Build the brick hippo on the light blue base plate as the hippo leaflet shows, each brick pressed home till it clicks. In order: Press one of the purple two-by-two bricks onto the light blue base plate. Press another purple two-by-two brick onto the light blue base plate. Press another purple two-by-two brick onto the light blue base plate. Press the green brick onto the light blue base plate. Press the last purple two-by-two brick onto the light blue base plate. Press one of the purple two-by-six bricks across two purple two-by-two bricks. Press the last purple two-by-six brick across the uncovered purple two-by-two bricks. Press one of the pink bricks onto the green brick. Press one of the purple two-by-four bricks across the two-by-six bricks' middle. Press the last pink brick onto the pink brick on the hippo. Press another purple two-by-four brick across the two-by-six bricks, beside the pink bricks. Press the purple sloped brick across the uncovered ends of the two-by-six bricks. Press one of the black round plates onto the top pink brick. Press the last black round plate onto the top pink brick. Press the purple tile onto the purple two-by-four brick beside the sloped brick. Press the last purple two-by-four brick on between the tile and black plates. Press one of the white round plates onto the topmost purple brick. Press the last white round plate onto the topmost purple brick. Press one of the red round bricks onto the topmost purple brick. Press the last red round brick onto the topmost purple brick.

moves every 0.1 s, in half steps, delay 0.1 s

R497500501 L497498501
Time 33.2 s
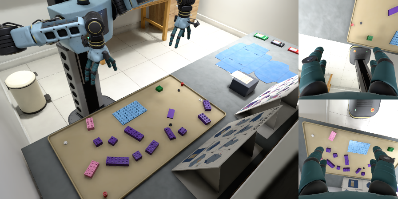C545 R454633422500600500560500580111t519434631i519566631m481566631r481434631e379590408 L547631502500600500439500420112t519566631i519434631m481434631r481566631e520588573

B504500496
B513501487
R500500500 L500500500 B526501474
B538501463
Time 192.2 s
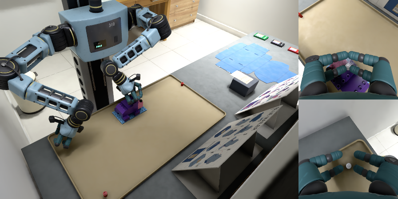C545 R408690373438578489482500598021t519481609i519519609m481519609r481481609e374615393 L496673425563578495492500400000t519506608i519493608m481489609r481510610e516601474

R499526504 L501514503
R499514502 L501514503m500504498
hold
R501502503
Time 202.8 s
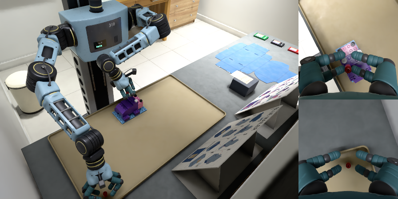C545 R470685313521587455410500457028t519478609i519523609m481523609r481477609e407615390 L486671433549586509519500402010t519513609i519487609m481486609r481514609e515600474

hold
Lr500496498
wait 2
Lm500505498
R500496504
R502496507 L500500504
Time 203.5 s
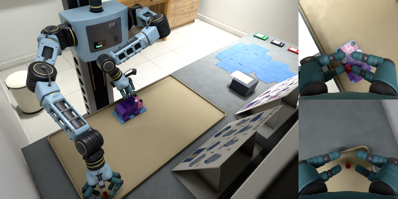C545 R470686312522587455410500457028t519478609i519523609m481523609r481477609e407615390 L486671432549587509518500402010t519513609i519487609m481486609r481514609e515600474

L502500505
R502496507 Lr500495497
hold
hold
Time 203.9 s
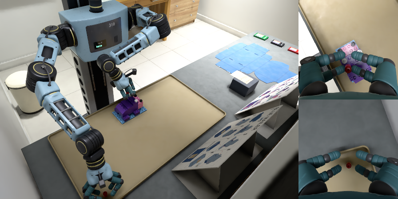C545 R471686313522587455410500457028t519478609i519523609m481523609r481477609e407615390 L486671433549587509518500402010t519513609i519487609m481487609r481514609e515600474

Lm500505497
hold
R499504504 L499500504
R497518503 L498502506
R496534505 L498506506
R496542505 L498512506500502500500r500494497
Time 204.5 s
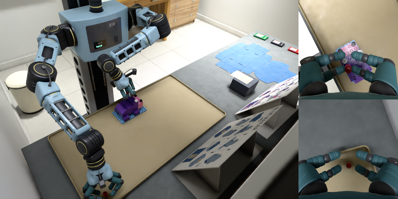C545 R471687313522587455410500457028t519478609i519523609m481523609r481477609e407615390 L486671433549587509519500402010t519513609i519487609m481487609r481514609e515600474

R498544506 L500512504
R500534504 L500510504
R500524504 Lm500505496
hold
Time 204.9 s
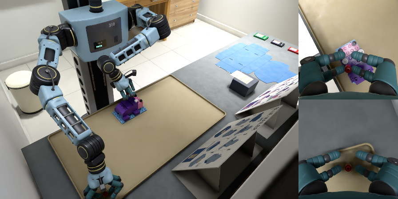C545 R470694313522587455410500457028t519478609i519523609m481523609r481477609e409619391 L486673433549587509518500402010t519513609i519487609m481486609r481514609e515601474

L501502503
L501504503
L501506503
L501510503
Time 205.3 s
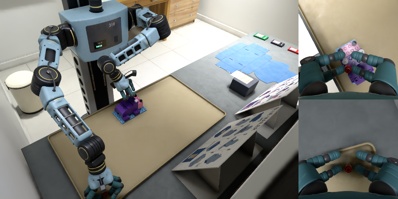C545 R470695313522587455410500457028t519478609i519523609m481523609r481477609e409620391 L486674433549587509518500402010t519513609i519487609m481486609r481513609e515601474

L501512503
hold
L501506503
hold
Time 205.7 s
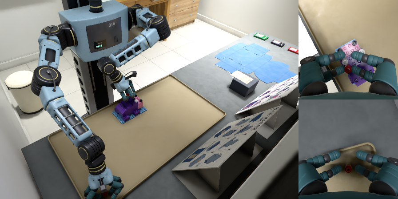C545 R470695313522587455410500457028t519478609i519523609m481523609r481477609e410620391 L486675433549587509518500402010t519513609i519487609m481486608r481513609e515602473

Lm500506498
hold
L501500503
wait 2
L501500503m500506498
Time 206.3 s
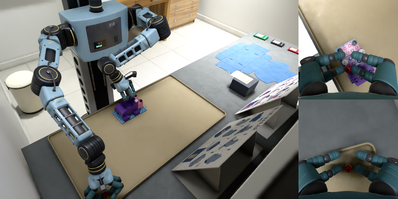C545 R470695313522587455410500457028t519478609i519523609m481523609r481477609e410620391 L486675433549587509518500402010t519513609i519487609m481487609r481513609e515602473

Rt500501500i500499500m500499500r500501500 Lt500501500i500499500m500504498r500497498
Rt500505500i500495500m500495500r500505500 Lt500508500i500492500m500497499r500504498
R499500504 L501502503m500495499r500506498
R499502504t500505500i500495500m500495500r500505500 Lm500494499r500507498
Rt500505500i500495500m500495500r500505500 Lm500494500r500505500
Rt500504500i500495500m500495500r500505500 Lm500496501r500503502
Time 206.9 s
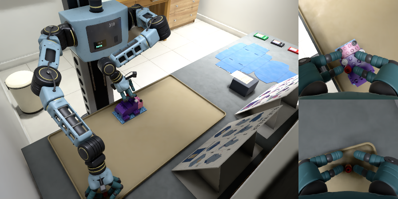C545 R470695313522587455410500457018t519483609i519518609m481518609r481482609e409620391 L486675433549587509518500402025t519521609i519479609m481482608r481519607e515602473

Rt500502499i500497498m500497498r500503498 Lr500502502
Rt500505497i500491495m500491495r500509495
Rt500502499i500496498m500496498r500504498
Rt500505498i500493496m500492496r500507496
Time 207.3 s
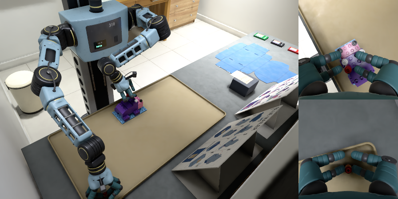C545 R470695313522587455410500457007t519487607i519511607m481514608r481486608e409620391 L486675433549587509518500402026t519521609i519479609m481479609r481521609e515602473

Rt500498502i500503503m500500501r500500501
Rt500498502r500500501
Rm500500501
Rr500501501
Rm500498500r500502500
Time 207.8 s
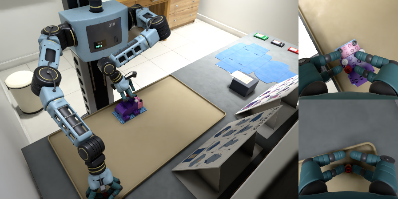C545 R470695313522587455410500457009t519487609i519512609m481515609r481485609e409620391 L486675433549587509518500402026t519521609i519479609m481479609r481521609e515602473

R500488504 L500490504
R500468506 L503470503
R503450520500504500500r500503499 L517456505
R507438554500512500500m500498499 L548462508
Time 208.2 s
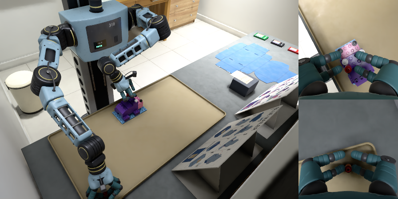C545 R470694313522587455410500457010t519487609i519513609m481514610r481486610e409620391 L486674433549587509518500402026t519521609i519479609m481479609r481521609e516601474

R513436593500520500500m500497499 L583476513
R517438627499526502500 L618488516
R519444647499530502500m500497498 L637496517
R520448656499534502500r500503498 L647498519
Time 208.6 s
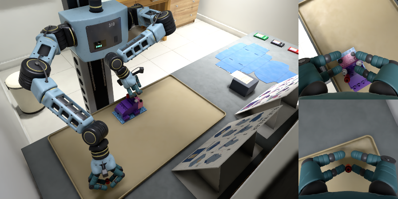C545 R472685324518587453406500465010t519487609i519513609m481514610r481486610e402610390 L496669434549587509518500402026t519521609i519479609m481479609r481521609e523598479

R521454661502534501500 L649500520
R521458661502536501500 L649502520
R521462661502534501500m500497498e537464510 L649506520
R522468661501536503500r500503498e555468513 L649516520
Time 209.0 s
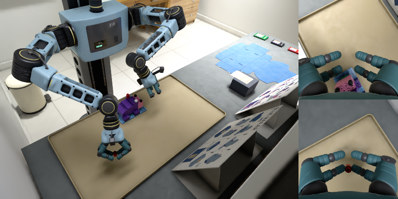C545 R476677349509586451402501482010t519487609i519513609m481514610r481486610e400602390 L520669437549587509518500402026t519521609i519479609m481479609r481521609e536596490

R521472661501536503500m500496497r500503497e564468517 L651526521
R522478663501536503500 L651534521
R522482663502534501500r500504497 L643534520
R522488663502534501500 L620530517
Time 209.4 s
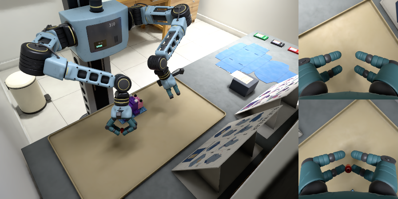C545 R479672373500586450400501501010t519487609i519513609m481514609r481486609e409596393 L544673439549587509518500402026t519521609i519479609m481479609r481521609e544598501

R520492663501534503500 L590522512
R520496663501536503500 L551514507
R519498654501534503500
R515500631502528501500 L506500502
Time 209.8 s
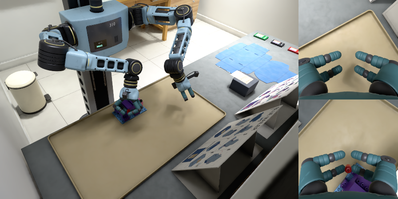C545 R483671398490586450402501520010t519487609i519513609m481514609r481486609e423595397 L560677441549587509518500402026t519521609i519479609m481479609r481521609e548601506

R511500599502520501500
R506500561502512501500
Rr500505498
hold
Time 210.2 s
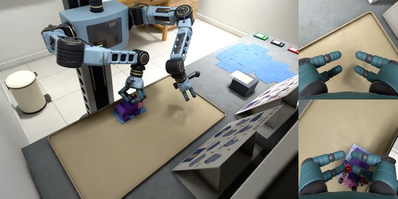C545 R486671416484586452405500532010t519487609i519513609m481514609r481486609e434597403 L561677441549587509518500402026t519521609i519479609m481479609r481521609e548601506

hold
Rm500496497
hold
hold
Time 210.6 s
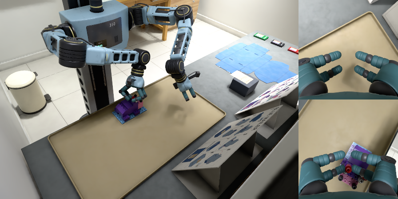C545 R486671417483586453406500533010t519487609i519513609m481514609r481487609e435597404 L561677441549587509518500402026t519521609i519479609m481479609r481521609e548601506

hold
Rr500505497
Rm500495497
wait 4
R496500499 L496498499
hold
hold
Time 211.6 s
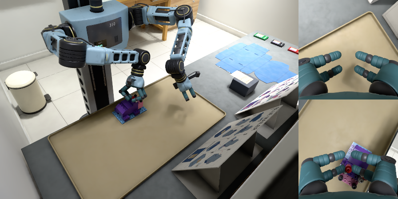C545 R486671417483587453406500533010t519487609i519513609m481514609r481487609e435597404 L561677441549587509518500402026t519521609i519479609m481479609r481521609e548601506

hold
Rm500494497
Rr500505496
hold
R497504501
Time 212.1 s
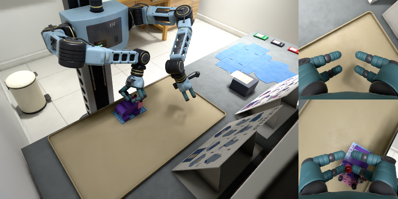C545 R486671417483587453406500533010t519487609i519513609m481514609r481487609e435597403 L561677441549587509518500402026t519521609i519479609m481479609r481521609e548601506

R497512501
R497516501
R499514502r500505497
hold
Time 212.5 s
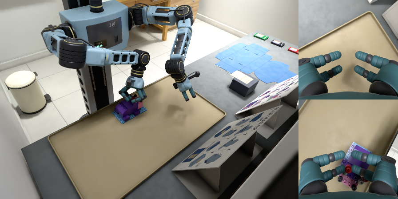C545 R486672417483587453406500533010t519487609i519513609m481513609r481487609e435598403 L561677441549587509518500402026t519521609i519479609m481479609r481521609e548601506

R499504502
R498504499
R498504499
R498506499
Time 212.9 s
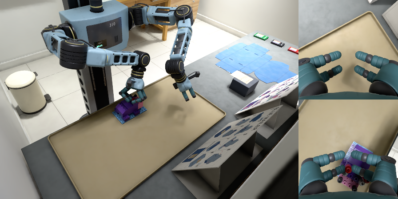C545 R486674417483586453406500533010t519487609i519513609m481513609r481487609e436598404 L561677441549587509518500402026t519521609i519479609m481479609r481521609e548601506

R497510501
R497512501
hold
hold
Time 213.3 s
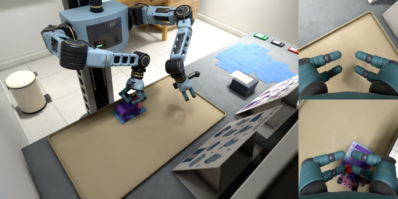C545 R486675417483587453406500533010t519487609i519513609m481513609r481487609e436599404 L561677441549587509518500402026t519521609i519479609m481479609r481521609e548601506

hold
R499502502t500492500i500508500m500503499r500496499
R499500502m500505499r500495499
Rm500506499r500494499
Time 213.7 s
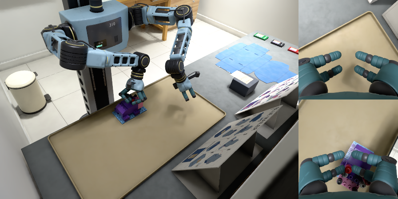C545 R486675417483587453406500533016t519483609i519516609m481514608r481485608e436599403 L561677441549587509518500402026t519521609i519479609m481479609r481521609e548601506

Rm500506500r500495500
Rm500504501r500496501
hold
hold
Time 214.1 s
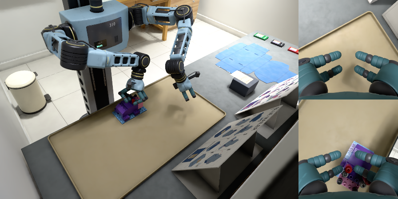C545 R486675417483587453406500533026t519479609i519521609m481520608r481479608e436599404 L561677441549587509518500402026t519521609i519479609m481479609r481521609e548601506

R499468497t500495501i500505501m500505502r500495502
R499440491t500483511i500516511m500516511r500485511
R503420465501494498500
R507420432500486500500i500513509m500513509r500487509
R512432399500480500500m500507504
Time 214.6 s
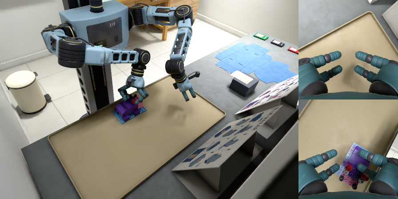C545 R486668416484587453405500533049t519466618i519531617m481531616r481469616e434596403 L561677441549587509518500402026t519521609i519479609m481479609r481521609e548601506

R516444377500476500500i500503501
R519458365498474499500e449486478
R519468365498474499500e456494481
R516480384498476499500e467500485
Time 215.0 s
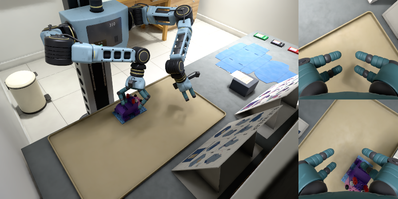C545 R489659398489587452402500521059t519462620i519537620m481538620r481463620e425592399 L561677441549587509518500402026t519521609i519479609m481479609r481521609e548601506

R513488406498480499500e477504489
R508496441
hold
hold
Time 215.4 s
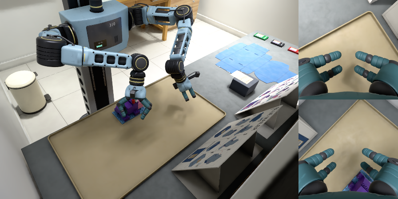C545 R491656382494587451401499510059t519462620i519538620m481538620r481463620e420592397 L561677441549587509518500402026t519521609i519479609m481479609r481521609e548601506

hold
hold
hold
R497498501
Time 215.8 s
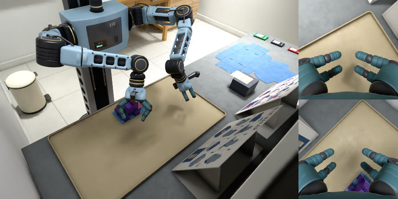C545 R491656380495587450400500509059t519462620i519538620m481538620r481463620e420592397 L561677441549587509518500402026t519521609i519479609m481479609r481521609e548601506

hold
hold
hold
hold
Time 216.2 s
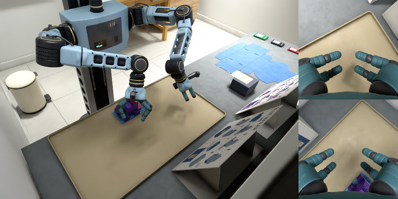C545 R491656380495587450400500509059t519462620i519538620m481538620r481463620e420592397 L561677441549587509518500402026t519521609i519479609m481479609r481521609e548601506

done
